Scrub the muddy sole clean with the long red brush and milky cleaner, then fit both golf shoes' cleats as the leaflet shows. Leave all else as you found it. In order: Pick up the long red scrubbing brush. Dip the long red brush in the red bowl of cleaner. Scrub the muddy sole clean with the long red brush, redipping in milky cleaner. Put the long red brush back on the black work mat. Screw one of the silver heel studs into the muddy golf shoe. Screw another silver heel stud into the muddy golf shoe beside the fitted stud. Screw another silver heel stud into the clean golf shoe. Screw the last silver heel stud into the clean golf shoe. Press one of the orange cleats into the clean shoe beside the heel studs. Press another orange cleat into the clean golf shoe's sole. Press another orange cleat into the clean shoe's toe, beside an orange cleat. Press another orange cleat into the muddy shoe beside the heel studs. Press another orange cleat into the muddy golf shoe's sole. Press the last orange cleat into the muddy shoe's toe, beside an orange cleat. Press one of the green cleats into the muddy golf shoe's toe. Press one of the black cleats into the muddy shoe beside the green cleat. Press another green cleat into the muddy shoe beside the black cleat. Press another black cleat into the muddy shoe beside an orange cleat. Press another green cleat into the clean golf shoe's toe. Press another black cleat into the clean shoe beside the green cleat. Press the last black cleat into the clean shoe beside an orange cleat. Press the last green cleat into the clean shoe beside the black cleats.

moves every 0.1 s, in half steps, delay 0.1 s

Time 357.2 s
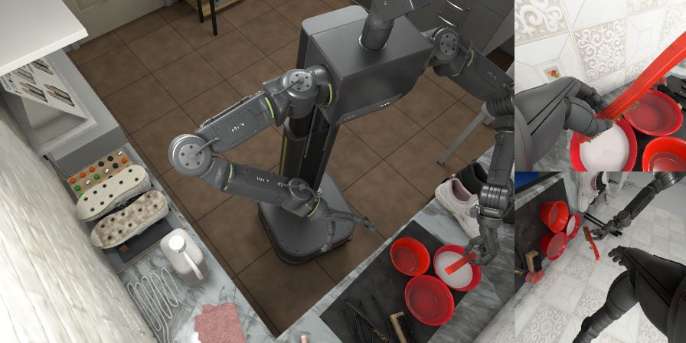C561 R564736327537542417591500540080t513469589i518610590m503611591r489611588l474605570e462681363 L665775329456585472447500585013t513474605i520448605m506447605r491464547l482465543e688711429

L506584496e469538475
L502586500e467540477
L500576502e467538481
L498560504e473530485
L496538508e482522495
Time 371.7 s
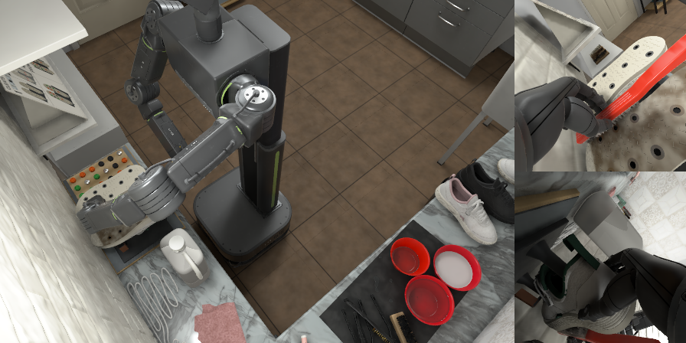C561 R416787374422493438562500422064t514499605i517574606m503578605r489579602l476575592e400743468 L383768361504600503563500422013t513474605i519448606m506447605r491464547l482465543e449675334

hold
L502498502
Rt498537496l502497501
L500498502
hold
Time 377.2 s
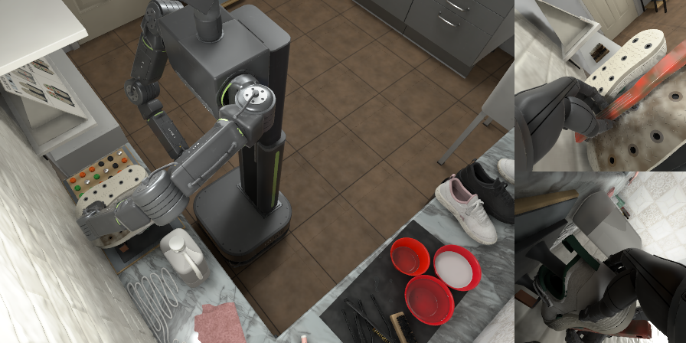C561 R417787375422493437563500422065t513498605i518573606m504578606r490579603l477576591e400743468 L387770360503600503563500422014t512474605i521449605m505447605r491464547l482465543e452676332

Rr500495500 L477504479t504477492m500510496
L426508437
L413510427
L467506469
L527500517
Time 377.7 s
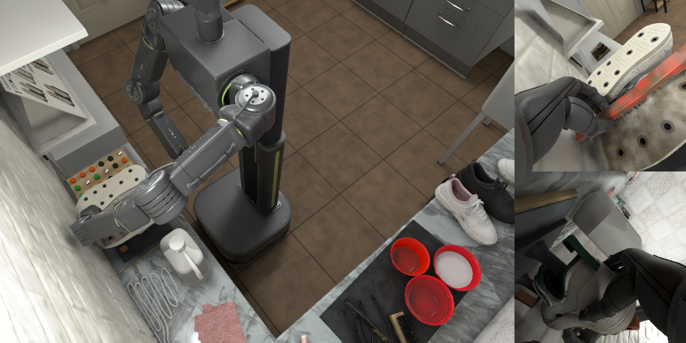C561 R416787375422493437563500422065t513498605i518574606m504578606r489579602l476576592e400743468 L379770353504600504563500422014t515474605i522448605m505447605r491464547l482465543e448683336

L545498528
L535500523
hold
L506502506
hold
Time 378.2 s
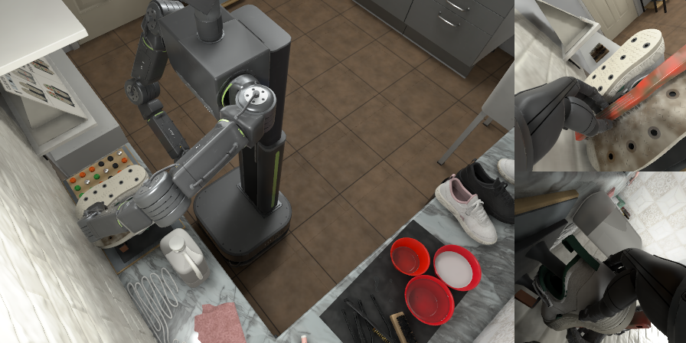C561 R416787375422493437563500422065t513498605i518574606m504578606r490579602l477576591e400743468 L384770356503600503563500422014t513474605i522449605m505447605r491464547l482465543e451678332

hold
L521498515
L554492540
Rt497537496i499483498r501494500l502497501 L547492536
L500498498
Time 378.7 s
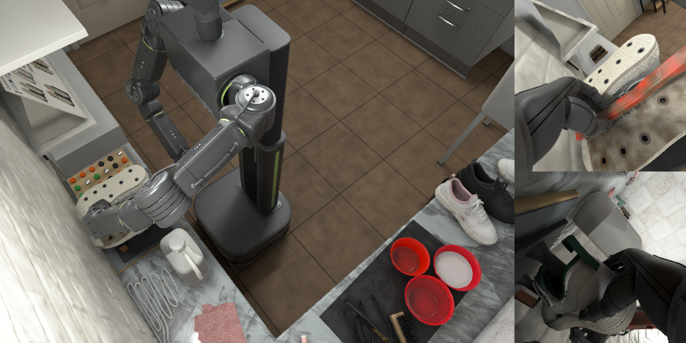C561 R416787375422493437563500422065t513498605i518573606m504578606r490579602l477576591e400743468 L390769361503600503563500422014t513474605i522449605m505447605r491464547l482465543e454675330

L444506452
L409510425
L436508446
L500504496
L560498540t500477491i496513495
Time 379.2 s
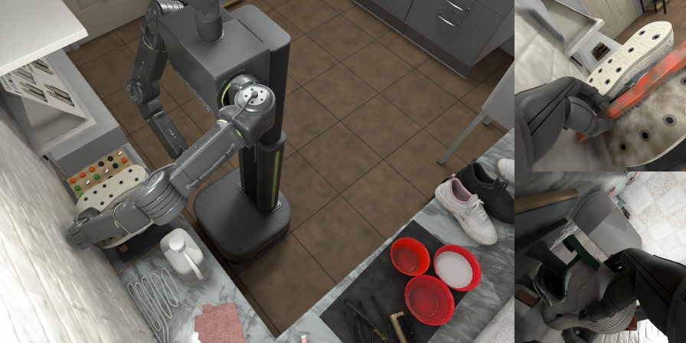C561 R416787375422493437563500422065t513498605i518573605m504578606r490579602l477576591e400743468 L380770352504600504563500422014t515474605i522448605m505447605r491464547l482465543e449682335

L592496565500500502500
L572496549
L510502504
L448506456
L411508425
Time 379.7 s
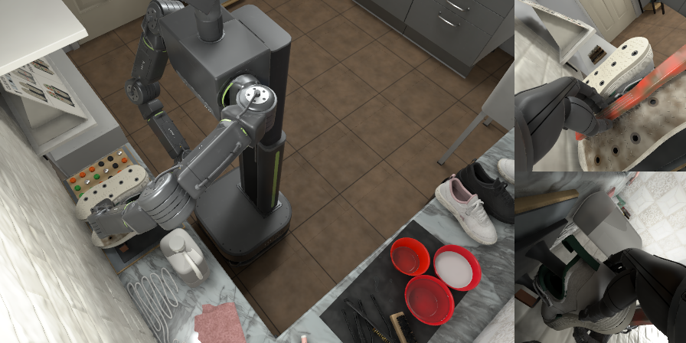C561 R416787375422493438563500422065t513498605i518573605m504578606r490579602l477576591e400743468 L387770357503600503563501422014t513474605i520448605m505447605r491464547l482465543e453678331

L436508446
L500502496
L558498540
L591496567
L572496551
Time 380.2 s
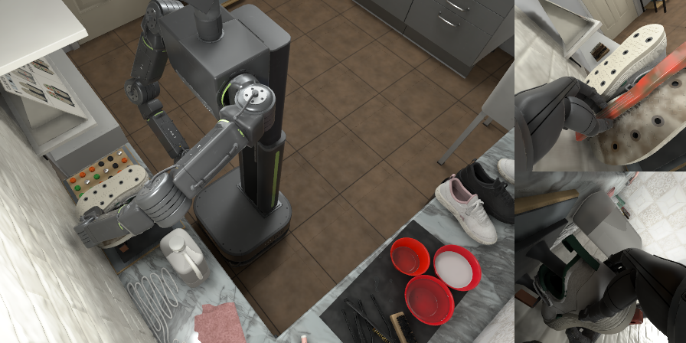C561 R416787375422493437563500422065t513498605i518573605m504578606r490579602l477576591e400743468 L387770356503600503563501422014t513474605i520448605m505447605r491464547l482465543e454678331

L510502504
L448506454
Rt498538496m500491499r500493501l500498501 L411508425
L436506446
L500502498t500478491m500511495
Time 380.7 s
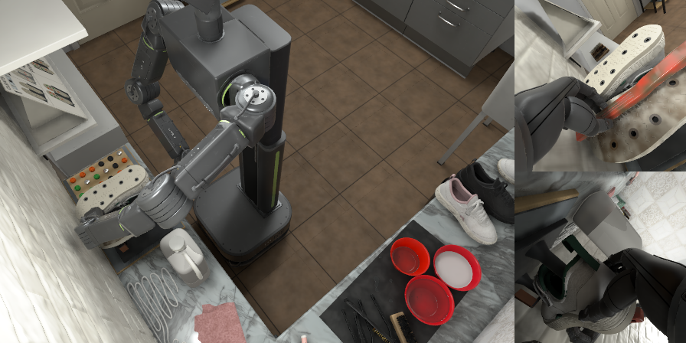C561 R416787375422493437563500422064t513498605i518573605m504578606r490578603l477576591e400743468 L381770350504600504562501422014t516474605i520448605m505447605r491464547l482465543e450683334

L558498540
Rr501495500 L591496567t497478492
L572496549
L512502502t502477492i498512496
L448506454
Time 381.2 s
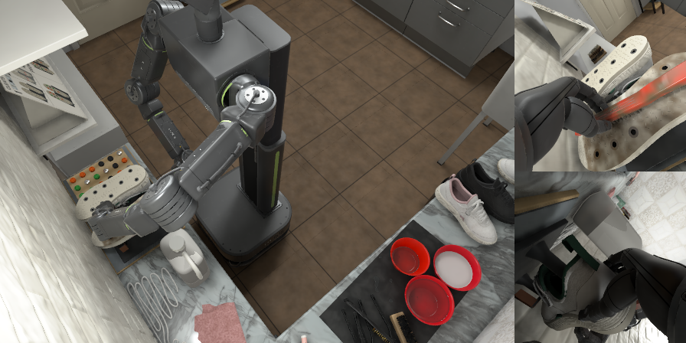C561 R416787375422493438563500422064t513498605i518573605m504578605r490579602l477576591e400743468 L391769357503600503563501422014t510474605i520450605m506446605r491464547l482465543e456676329

L411510425
L436508446
L500502496
L558496540
L590496565
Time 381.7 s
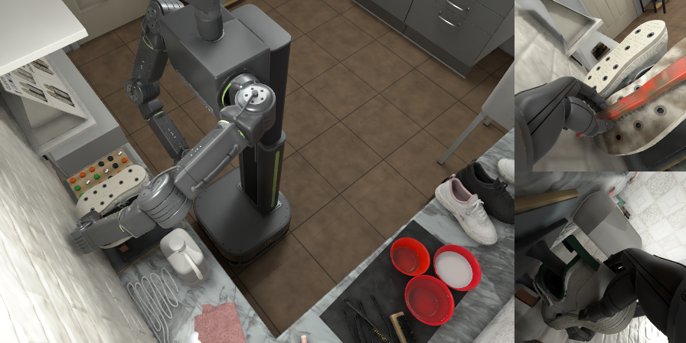C561 R416787375422493437563500422065t513498605i518573605m504578605r490579602l477576591e400743468 L384770351503600503563501422014t511474605i520449605m506447605r491464547l482465543e453681331

L570496551
L510502504t505477491m499512495
L446506456
L411508425
L436506446
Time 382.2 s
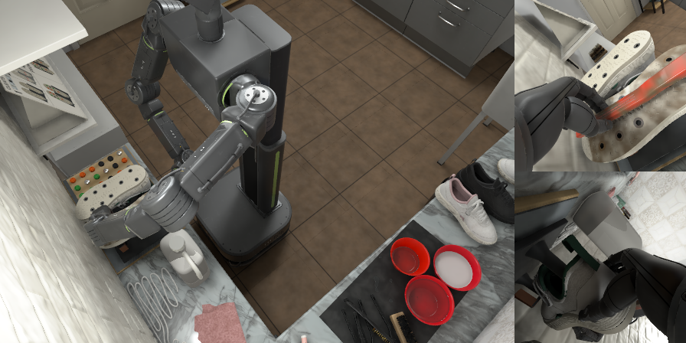C561 R416787374422493437563500422064t513498605i518573605m504578605r490579602l477576591e400743468 L385770350503600504562501422014t513475605i520449605m506447605r491464547l482465543e454681331

L500502496
L558498542t499477491
L591496567
hold
L510502504
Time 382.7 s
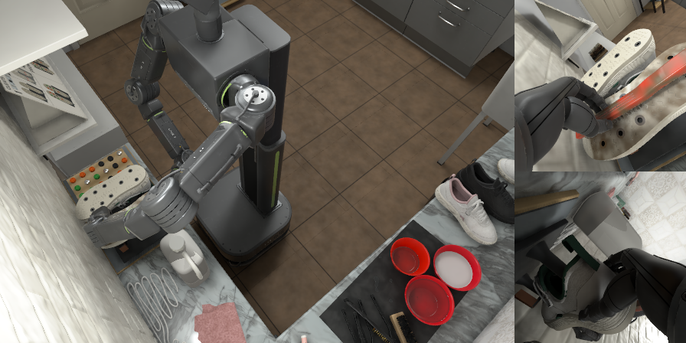C561 R416787375422493437563500422065t513498605i518573605m504578605r490579602l477576591e400743468 L392770355503600503563501422014t513474605i520449605m505447605r491464547l482465543e458677328

L448506456
L409510425
L436508446
L498502498
L558498542t501476491i498511496
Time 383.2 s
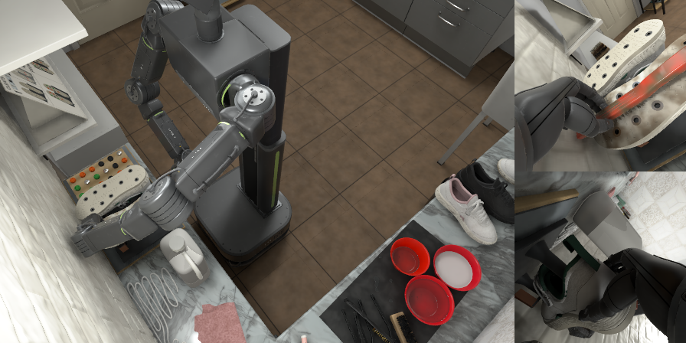C561 R416787375422493438563500422064t513498605i518573605m504578605r490579602l477576591e400743468 L383770348504600504562501422014t514474605i520449605m506447605r491464547l482465543e453684332

Rt498537496r500494500l502498501 L589496569
hold
L508502508
L465504473
L459504470
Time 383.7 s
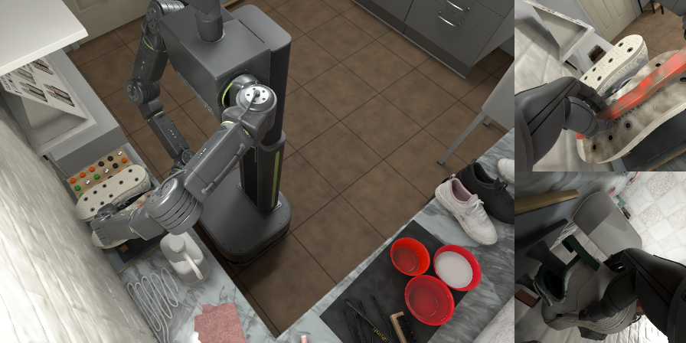C561 R416787375422493437563500422065t513498605i518573605m504578605r490579602l477576591e400743468 L390770353503600503563501422014t514474605i519449605m505447605r491464547l482465543e457678328

hold
hold
hold
hold
Rt499519500i500492500m500495500r500497500l500499500 L498474500e504488496
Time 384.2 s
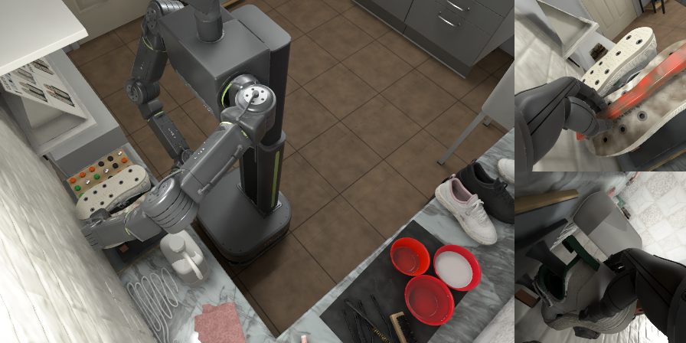C561 R416787374422493437563500422065t513498605i518573605m504578605r490579602l477576591e400743468 L388770351503600504563501422014t514474605i519449605m505447605r491464547l482465543e456680329

Rt501500500i500500501m500499500r500499500l499500500 L500446498e519478485
Rt500499500i500501500m500501500r500501500l500501500 L508416496504494504500e543462468
Rt499499500i500501500m500502500r500502500l500502499 L522406491508488510500t503476491i499512496e565454462
Rt499499500i500502499m500503500r500503500l501503499 L538410489513482518500
Rt499498500i500503500m500503500r500503500 L548420486517478523500
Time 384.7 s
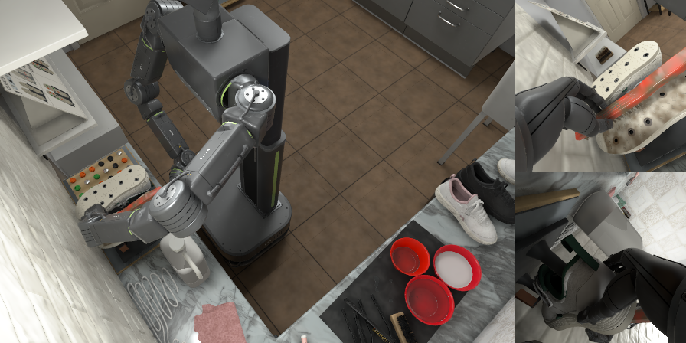C561 R416787374422493438563500422070t514495604i518575605m504580605r490581602l477577591e400743468 L390755350498600507567507426014t515474605i520448606m506447605r491464547l482465543e466672323

Rt499493498i500512499m500508500r500506500l500511495 L556428486519474527500
R504500504t499486495i500517497m500513498r500511498l499515491 L558430486521472529500
R523502519t498485493i500518494m500515495r500514496l500513492 L558432486521472529500
R547504538t499491495r500511496 L558434486521474527500
R572506559t500498499r500507497l500504497 L552440488519476525500
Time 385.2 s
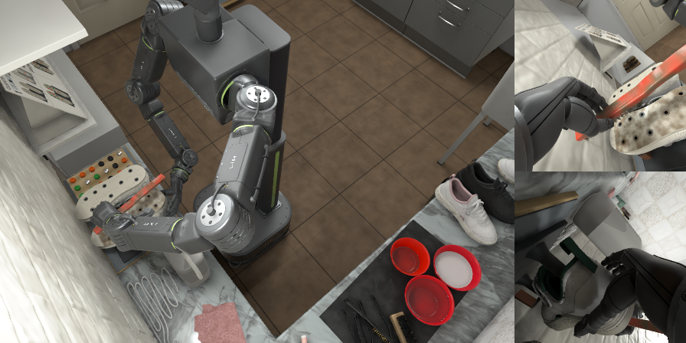C561 R419787377422493438563500422080t512480598i518595601m504596602r490595599l478590584e401744470 L401740347475595518576531442014t515474605i520448606m506447605r491464547l482465543e492670315

R585502575l499503498 L544450490515480521500
R565478582502500498500l499503498 L528468493511486514500
R535450583504500494500l499503498
R497420576506500490500l499503498e451472576
R471404569506502490500e435458579 L498500504
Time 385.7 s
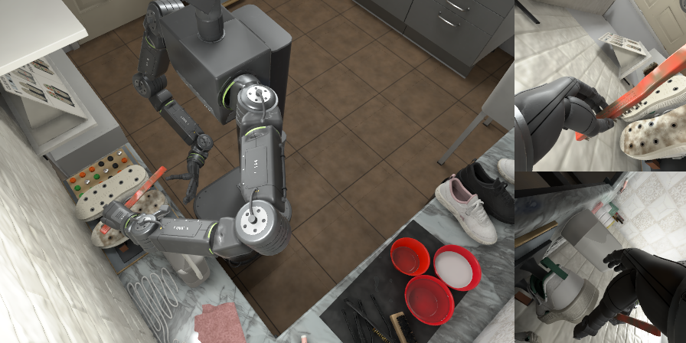C561 R431781392422497437563500422080t513481599i518597599m504598601r490598598l477594582e402744482 L406734345464591522577542453014t515474605i520448606m506447605r491464547l482465543e505673315

R454394562508502490500e429446577
R446392560508502490500l500501499
R436394556508500488500
R424402553510500488500
R408414546509500486500
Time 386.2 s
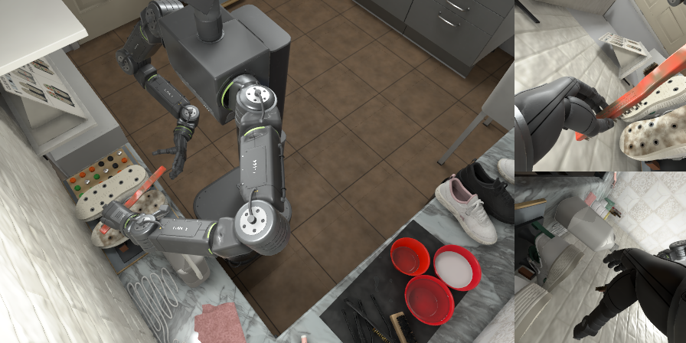C561 R419760405422509438562500422080t513481599i518597599m504598601r490598598l477594581e388730499 L406734345464591522577542453014t515474605i520448606m506447605r491464547l482465543e505673315

R395426538511502484500
R387436532511502482500
R383442530513502483500
R381444529513500483500
R381446529513500483500
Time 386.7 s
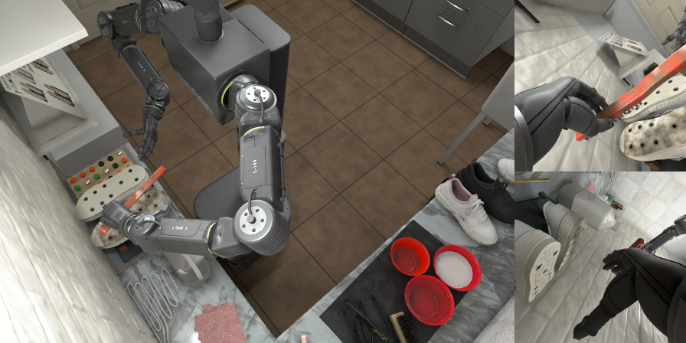C561 R395747412424525440562500422080t513481599i518597599m504598600r490598598l477594581e378706515 L406734345464591522577542453014t515474605i520448606m506447605r491464547l482465543e505673315

R381446529513500481500
R383448528513502481500
R395454524511502484500
R413460521510502488500
R444474514506500492500
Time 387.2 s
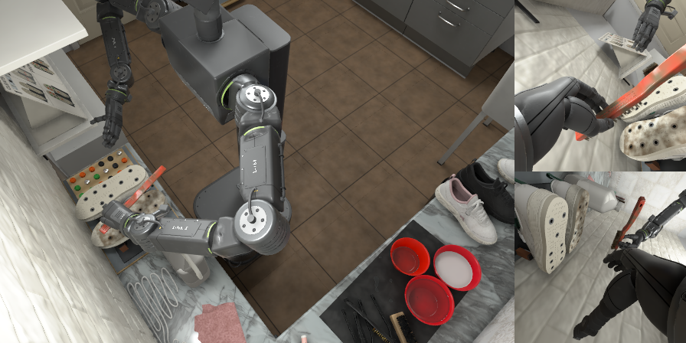C561 R372738417428540443562500422080t513481599i518597599m504598600r490598598l477594581e380686526 L406734345464591522577542453014t515474605i520448606m506447605r491464547l482465543e505673315

hold
hold
R500498500
hold
hold
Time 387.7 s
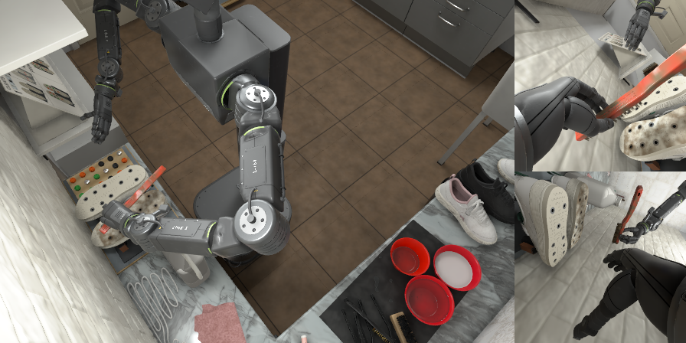C561 R368736418429542444562500422080t513481599i518597599m504598600r490598598l477594581e380683527 L406734345464591522577542453014t515474605i520448606m506447605r491464547l482465543e505673315

hold
B500501502
Lt501476491i497513495m499510496 B498504508
B495509518
R506498500 B492514528
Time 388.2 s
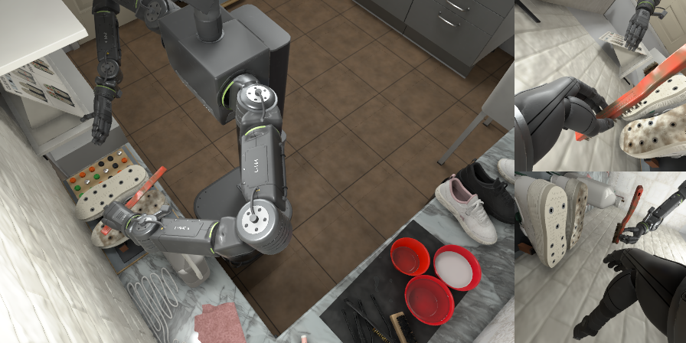C561 R370737415431542442564499423080t513481599i518597599m504598600r490598598l477594581e380684524 L409734343464591521579542454014t515474605i519448606m505447605r491464547l482465543e510673315

B490519538
B488523547
B485527555
B483531562
B481534568
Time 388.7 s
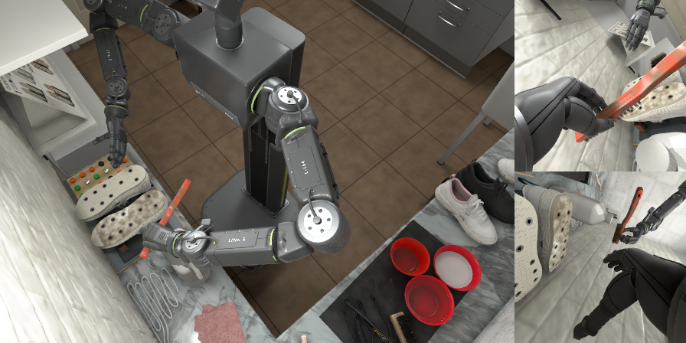C561 R391737390442542430577499436080t513481599i518597599m504598600r490598598l477594581e381683500 L442734326461591514585542469014t515474605i519448606m505448605r491464547l482465543e546673317

B480536573
B478538578
B477539581
Lt500476491 B476540583
B476541584
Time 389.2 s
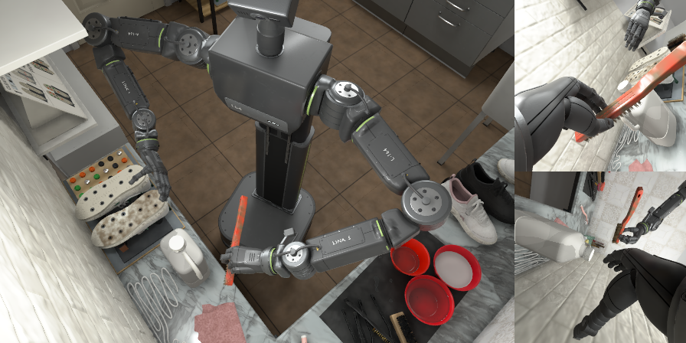C561 R432736359464542417592500460080t513481599i518597599m504598600r490598598l477594581e391683462 L499734313458591503591542495014t515474605i519448606m505448605r491464547l482465543e602673333

B476541584
B477540582
B478538579
B479536575
B480534570
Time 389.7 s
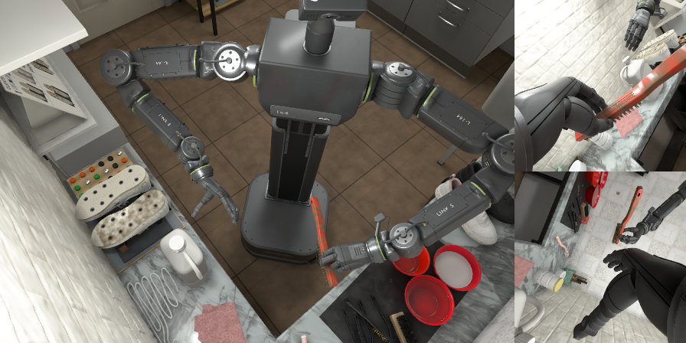C561 R482736341490542410599500488080t513481599i518597599m504598600r490598598l477594581e413683428 L560734317459591490588542521014t514474605i519448606m505447605r491464547l482465543e651673366

B482531564
B485528557
B487524549
B489520540
B492516531
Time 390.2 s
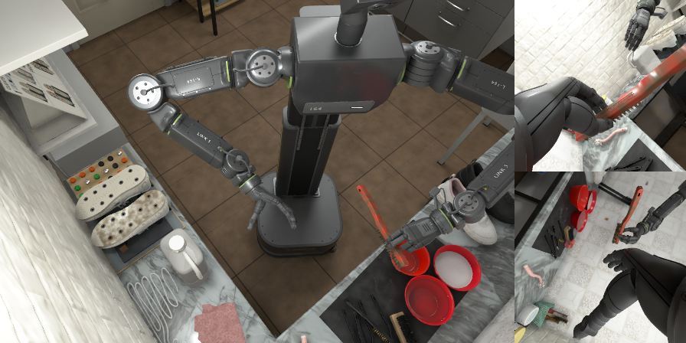C561 R517736338508542410600500508080t513481599i518597599m504598600r490598598l477594581e432684409 L599734329462591482582542538014t514474605i519448606m505447605r491464547l482465543e678673395

B495511521
B497506511
hold
hold
hold
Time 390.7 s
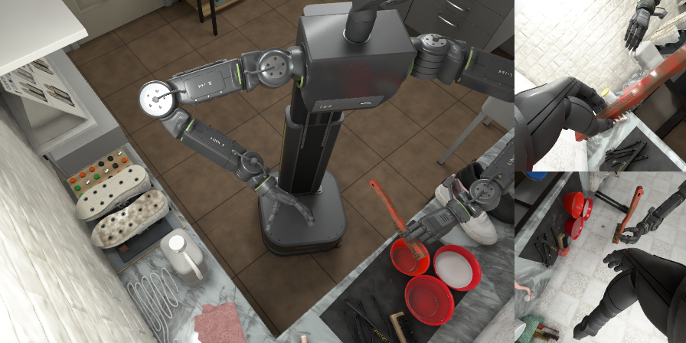C561 R524736338511542410599500512080t513481599i518597599m504598600r490598598l477594581e437684405 L606734333463591481581542542014t514474605i519448606m505447605r491464547l482465543e683673402

hold
hold
hold
L514508501504490504500
L526516501508480506500
